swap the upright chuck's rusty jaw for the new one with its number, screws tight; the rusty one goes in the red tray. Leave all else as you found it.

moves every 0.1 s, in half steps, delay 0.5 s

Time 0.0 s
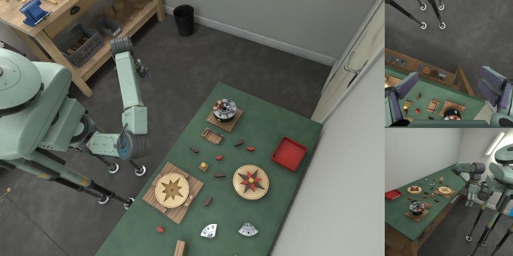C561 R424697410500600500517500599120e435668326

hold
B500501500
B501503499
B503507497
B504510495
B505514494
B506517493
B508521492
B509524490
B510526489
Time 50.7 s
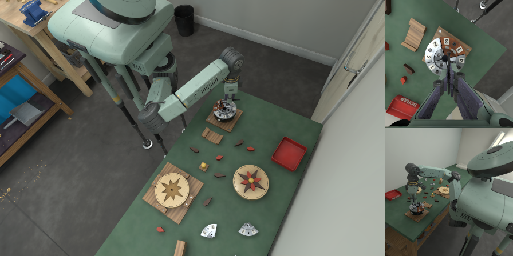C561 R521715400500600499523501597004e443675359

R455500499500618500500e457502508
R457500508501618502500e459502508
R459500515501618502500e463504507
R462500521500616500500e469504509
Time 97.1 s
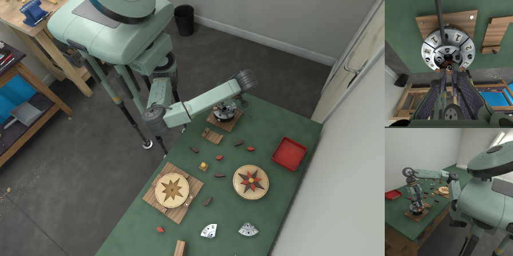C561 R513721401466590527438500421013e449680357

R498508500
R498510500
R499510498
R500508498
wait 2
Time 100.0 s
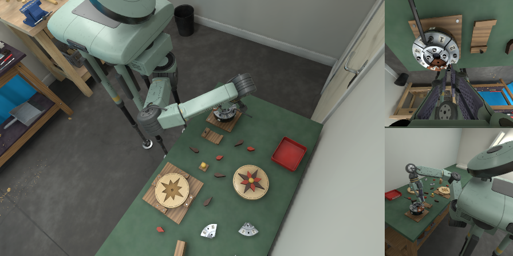C561 R509716389466590528438501422009e441681357

R496572484
R499576496
R502562500e497512497
R502546500e499486506
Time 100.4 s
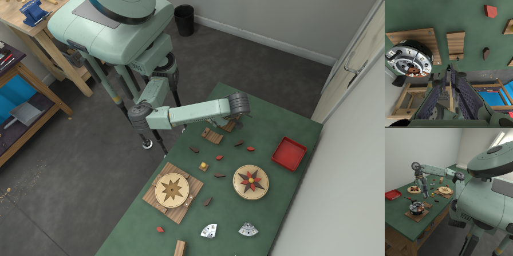C561 R503720371466590528438500422009e434678359

R500526500
R500514500
R500508500
hold
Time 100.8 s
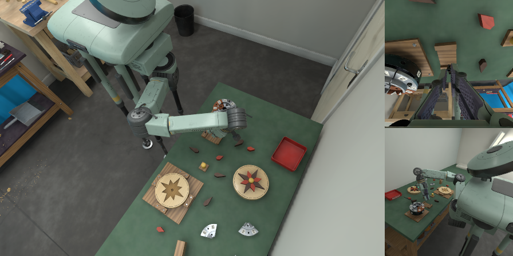C561 R502734368465590528438500422009e433684357

hold
R500500500
hold
hold
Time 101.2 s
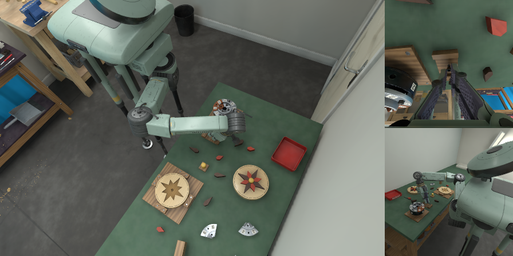C561 R502740368465590527438500422009e433682358

R500500500500500500504
hold
hold
hold
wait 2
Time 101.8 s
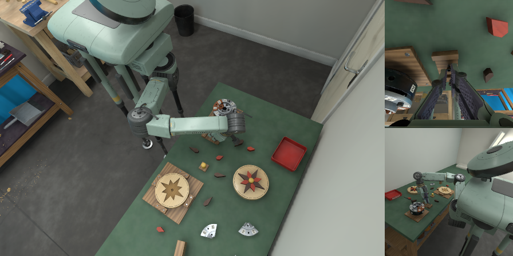C561 R502740368465590527438500422009e433682358

hold
R500496500
R500492500
R500486500
R500474500
R500458500
R500442500
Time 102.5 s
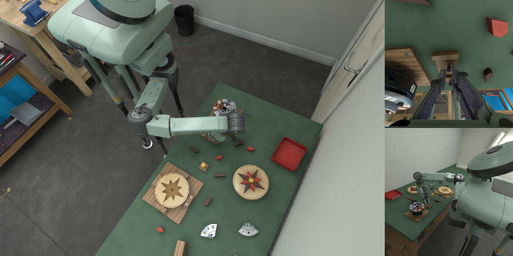C561 R502740368465590527438500422013e433682358

R500428500
R500432500
R500448500
R502470507496508501504
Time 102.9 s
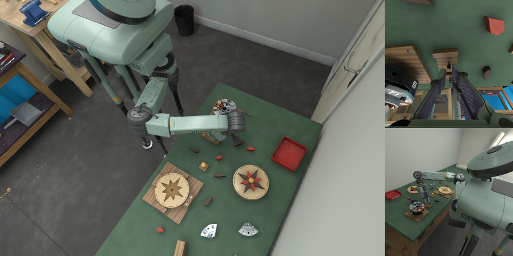C561 R502736368465590527438500422013e433680359

R505486520489520501500
R509496539477542500500e483482512
R514496559465568500500e476496506
R518494575460586496500e477508500
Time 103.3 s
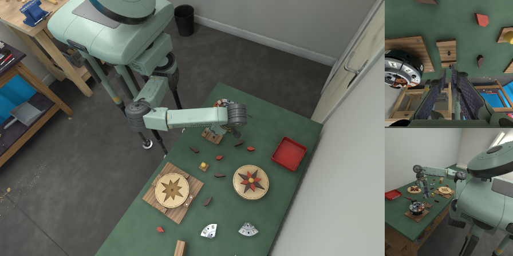C561 R502722368466590527438500422013e433674361

R519494579462594495500e481506501
R517494579467596492500e490508498
R518494577470596488500e497504497
R518496575473592485500e501494502
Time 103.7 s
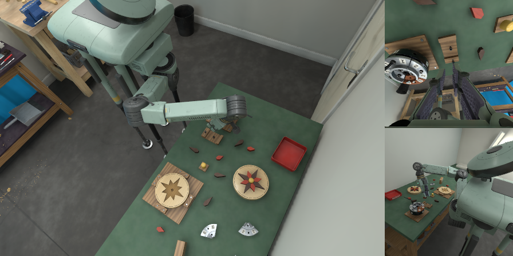C561 R503719374471593523422491438017e430670363

R515504564481578485500e508496502
R513510549488560489500e505492503
R508514527496536493500e501494502
R503514511
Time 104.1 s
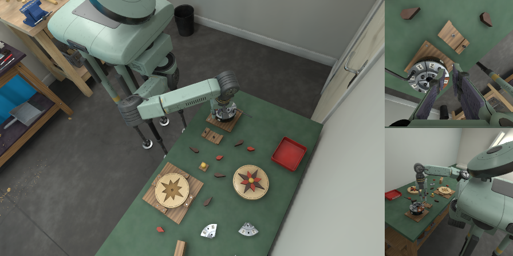C561 R507718390487599510401487502017e428671363

hold
R500504500500500500500
R500500500
hold
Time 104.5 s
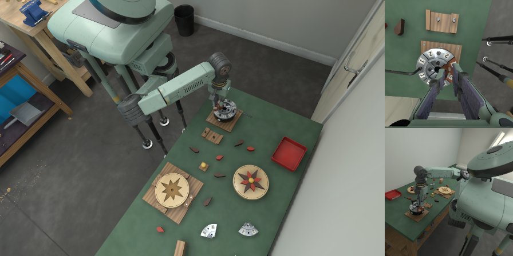C561 R510719402499600500414499551017e429669364

hold
R500504500
R500510500
R500516500
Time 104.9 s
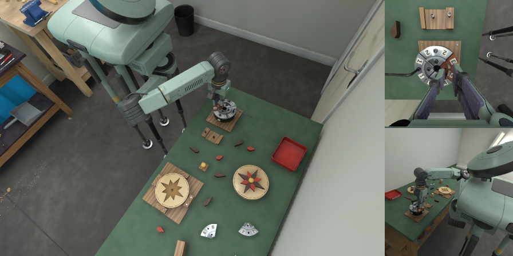C561 R510720403500600500416500554017e429669364

R500520500
R500516500
R500512500
hold
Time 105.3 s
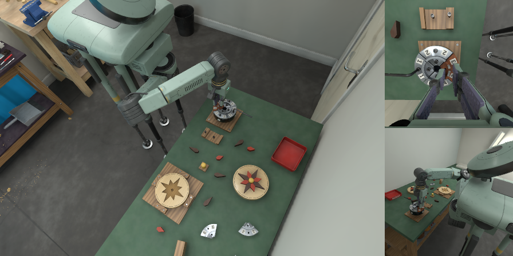C561 R510721403500600500416500554017e429669364

R500502500500500500484
hold
hold
hold
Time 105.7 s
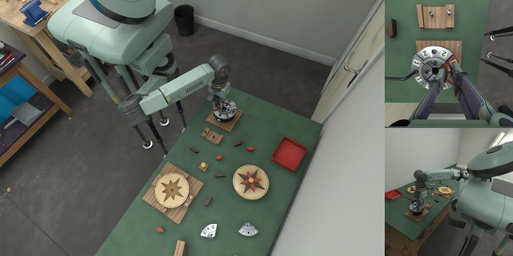C561 R510725403500600500416500554017e429670364

hold
hold
hold
hold
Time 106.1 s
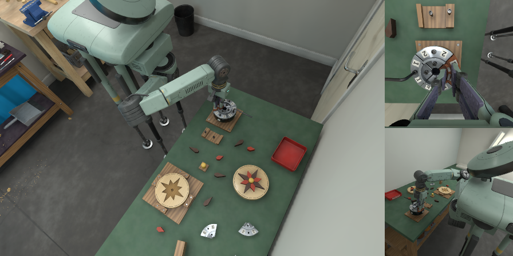C561 R510725403500600500416500554006e429670364

hold
hold
hold
R500496500
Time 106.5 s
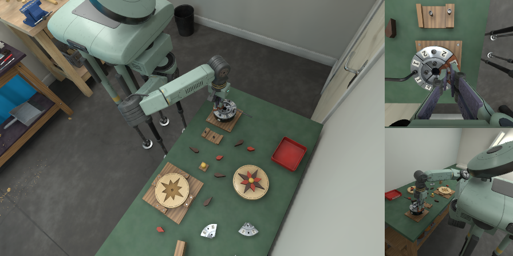C561 R510725403500600500416500554006e429670364

R500490500
R500476500
R500460500e501494502
R500440500e515510491
R502432499502498500500e521510491
R516452487500492500500e525508492
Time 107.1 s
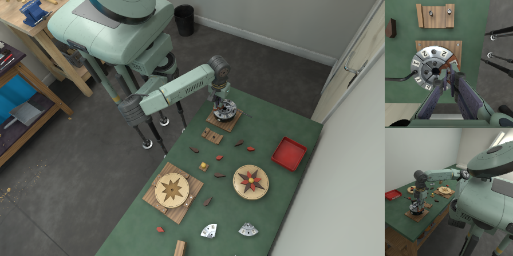C561 R510724403500600500416500554006e429670364

R531482477500480500500
R556496456500464500500
R577496439500450500500
R590496430498440500500e573516487
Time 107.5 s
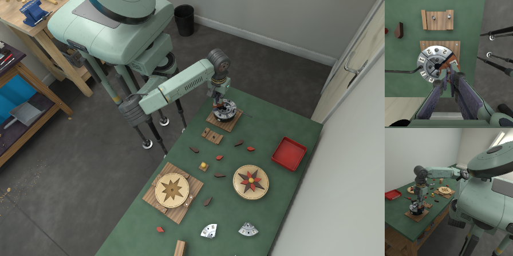C561 R510713403500600500416500554006e431671363

R594496429498438500500
R597494425499436498500
R597494425499436498500
R598494423497436497500
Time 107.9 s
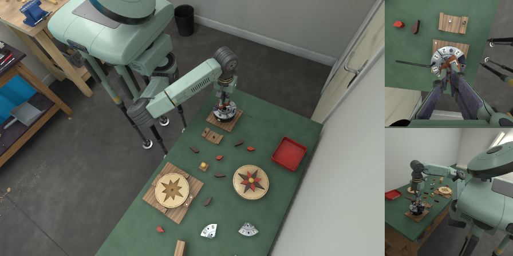C561 R521710394500600501405499532006e441674360

R597494425497436497500
R595494425499436498500e585506521
R598494423499434498500e589500531
R595494425497438497500
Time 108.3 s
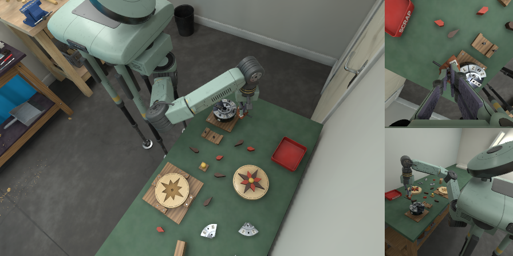C561 R540709379499600501401499488006e458679359

R595498427497438497500
R579512439497448497500
R559528455497462497500
R534534471497476497500
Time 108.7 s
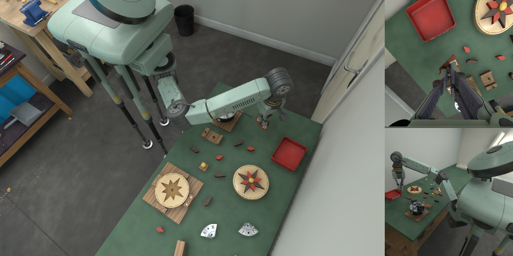C561 R560708364499600502416500445006e477680363

R516530485
R503516495
hold
hold
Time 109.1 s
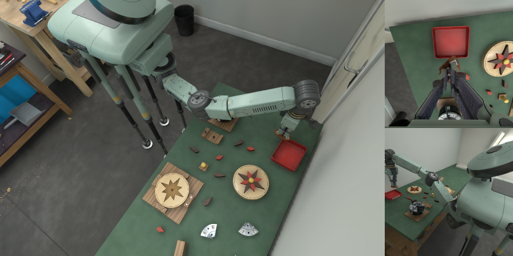C561 R576711352499600501442500419006e495682373

hold
R505508495
R511520490
R516540484
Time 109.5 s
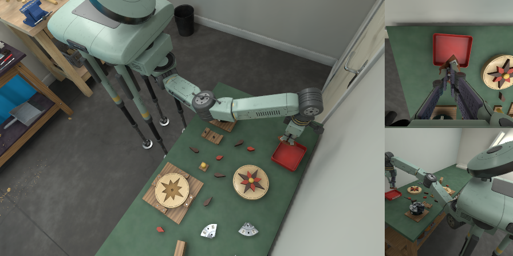C561 R578715350500600500446500416006e496684373

R522554477
R525566475
R522568479
R514562485
R506552491
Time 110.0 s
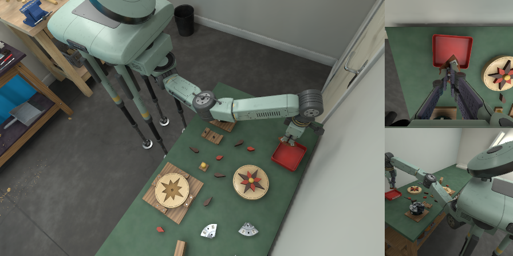C561 R580718349500600500446500416006e498686373

R503538497
R500524500
R500510500
hold
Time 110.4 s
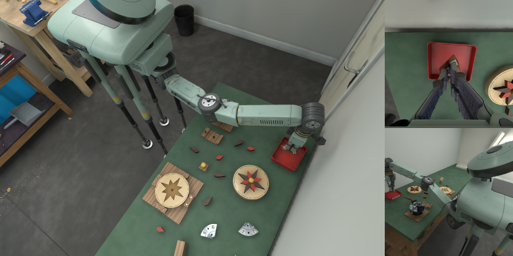C561 R584732344500600500445500416006e502692374

hold
hold
R500500500
hold
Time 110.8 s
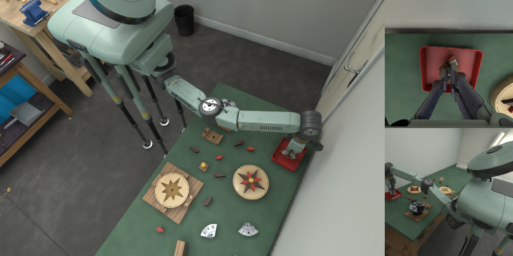C561 R585739344500600500445500416006e501695372

R500504500
R500506500
R498508500
R498508500
R500508500
R500508500
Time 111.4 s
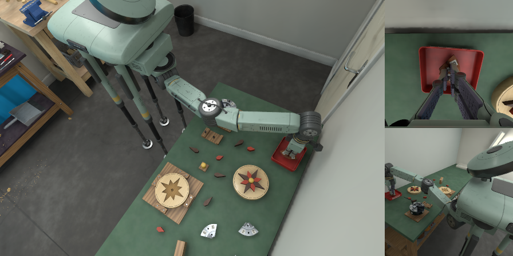C561 R585739343500600500445500416006e501696372

R500510500
R500500500
hold
hold
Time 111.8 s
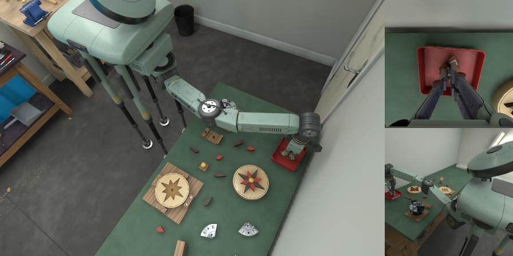C561 R585741343500600500445500416006e500697372

hold
hold
hold
R500500500500500500511
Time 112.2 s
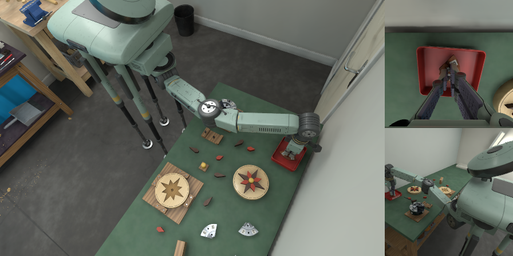C561 R585741343500600500445500416006e500697372

hold
hold
hold
hold
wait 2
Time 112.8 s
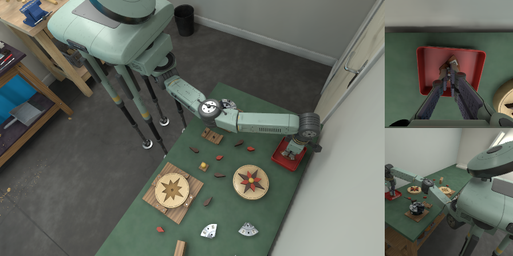C561 R585741343500600500445500416008e500697372

hold
R500498500
R500492500
R500476500
R500456502
R501432502
R502410500
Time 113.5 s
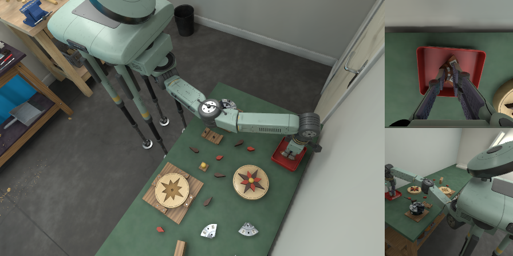C561 R585741343500600500445500416017e500697372

R500404500
R500416500
R500434500
R500460502
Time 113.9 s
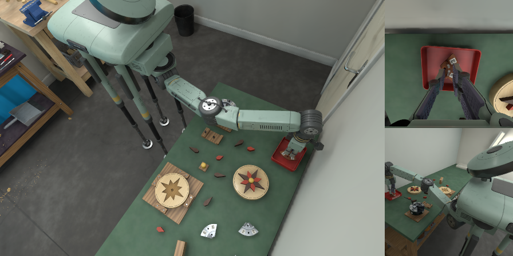C561 R585733344500600500445500416017e502692374

R498484501
hold
hold
hold
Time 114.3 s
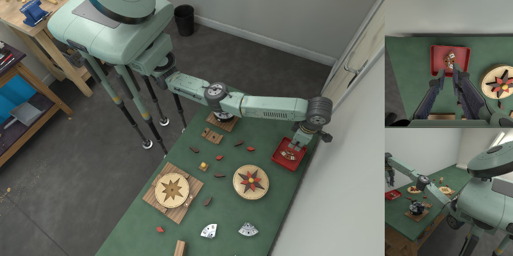C561 R585715344500600500445501416017e511683387

R487498495500508500503
R468498486500520500500
R441496471500540500500
R421494462502556500500
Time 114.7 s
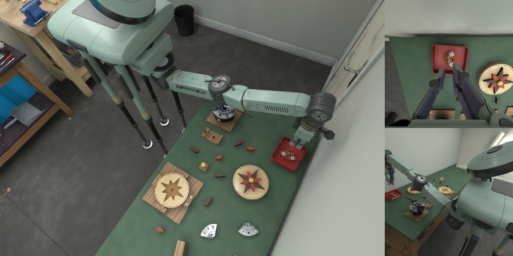C561 R585713344500600500445500416017e513682390

R403492453502568500500
R397492451502572499500
R395492451502572499500
R395492451502574500500
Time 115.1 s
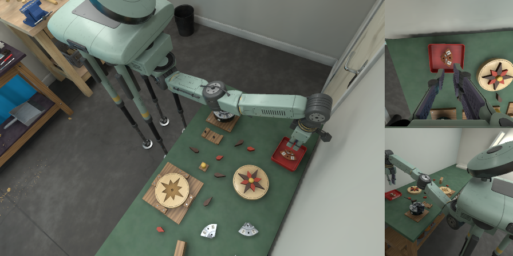C561 R579713341500600499434500425020e502682378

R395492451501574502500
R393492449501574502500
R395492449500572500500
R393492449500576500500
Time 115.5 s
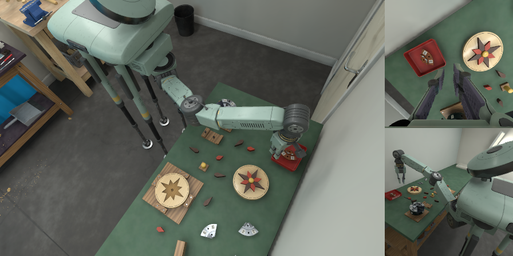C561 R558711331501600500406501465020e480681364

R395492451502576500500
R399492452502572500500
R403494453500568502500
R412494457500562502500
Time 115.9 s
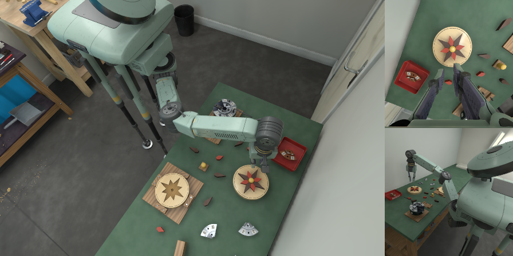C561 R537710320500600500402500517020e461680359

R432494468500548500500
R458496479500530500500
R482500491500514500500e493506496
R495500497
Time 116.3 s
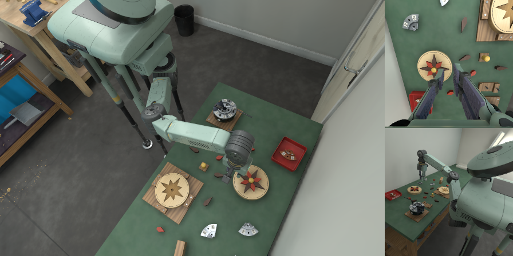C561 R515708310500600500424500565020e445679358

hold
hold
hold
B500496500
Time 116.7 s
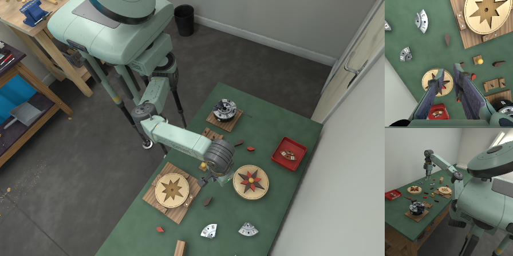C561 R505707305500600500443501582020e439678358

B501489499
B502480499
B503473499
B503467499
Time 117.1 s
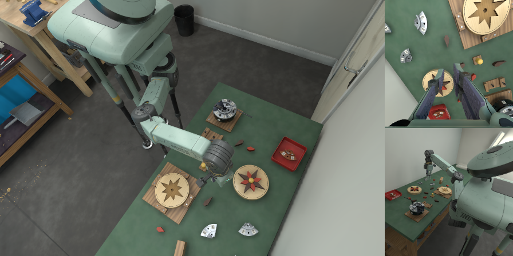C561 R505707305500600500443500582020e439679358

B503463498
B504460498
B504460498
B504461498
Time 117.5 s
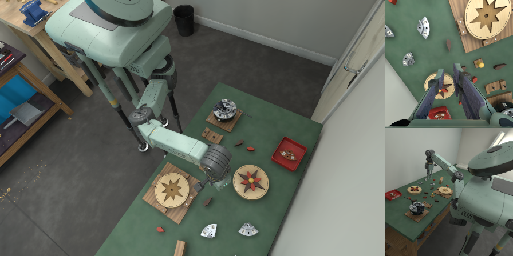C561 R501707299500600500443501582020e435679352

B503463498
B503469498
B502476498
B502483499
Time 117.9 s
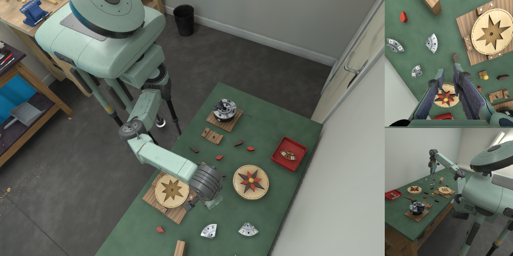C561 R493707283500600500443500582020e428679337

B501490500
hold
hold
hold
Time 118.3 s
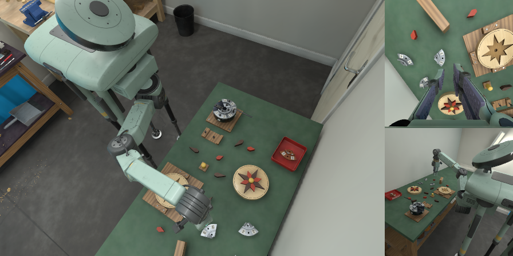C561 R486707271500600500444500583020e421679325

hold
hold
hold
R505512497
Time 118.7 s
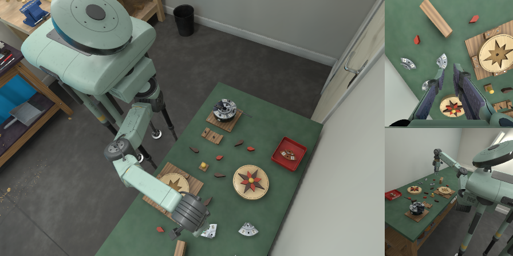C561 R485707269500600500444500583020e420679323

R510528494500502500500
R517550488500506500500
R525566484500508500500
R529578483500508500500
R527576482500508500500
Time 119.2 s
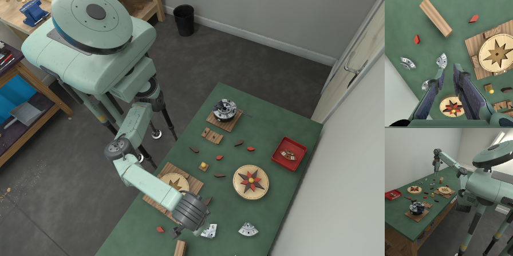C561 R485707269500600500444500583020e420679323

R522558487500506500500
R515536491500504500500
R507516496
hold
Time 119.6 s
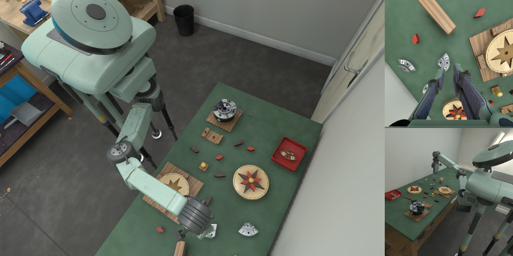C561 R489718266500600500447500585020e422685320

hold
hold
R500510500
R500522502
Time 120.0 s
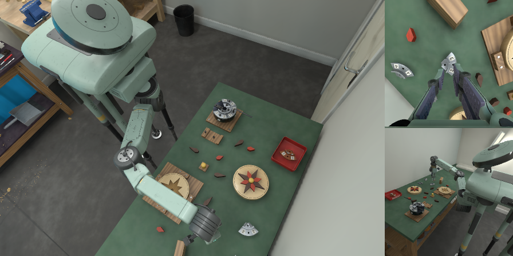C561 R493729264500600500450500587020e425689319

R500538502
R500544502500498500500
R500542500
R500536500
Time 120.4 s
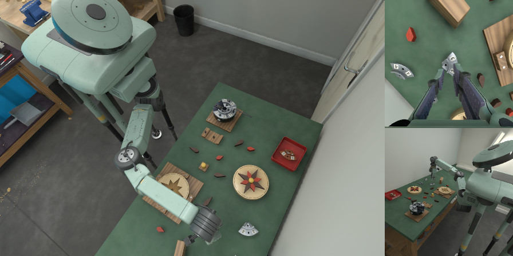C561 R493730264500600500450500587020e424689319

R500524500
R500514500
R500506500
hold
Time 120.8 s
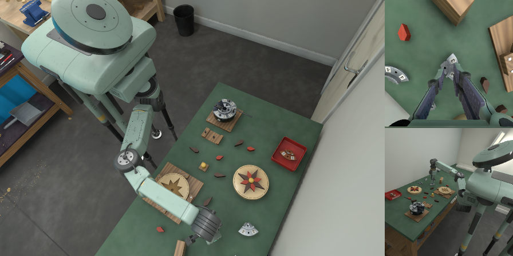C561 R493738264500600500450500586020e422693318

R500502500500500500480
hold
hold
hold
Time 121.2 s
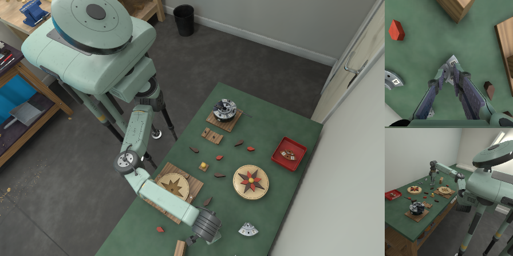C561 R493742264500600500450500586020e422695318

hold
hold
hold
hold
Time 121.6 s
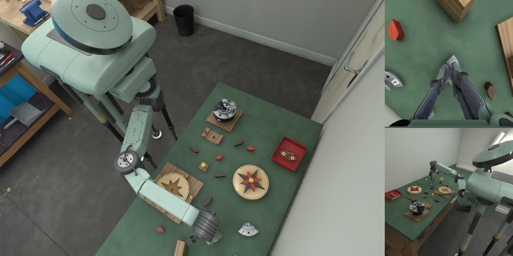C561 R493742264500600500450500586007e422695318

hold
hold
R500498500
R500494500
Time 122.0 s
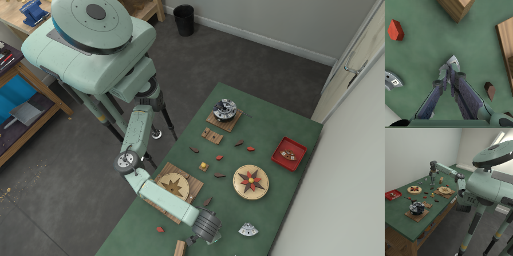C561 R493742264500600500450500586006e422695318

R500488502
R497472503
R495454503
R491428504
R490410508
R485402511
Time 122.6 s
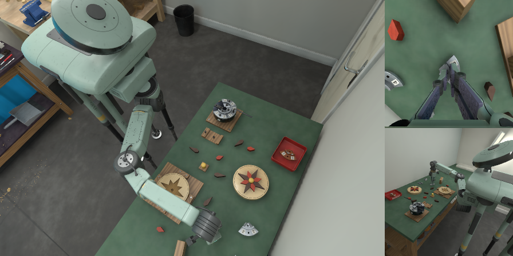C561 R493742264500600500450500586006e422695318

R485410511
R488432507
R495456505
R497478503
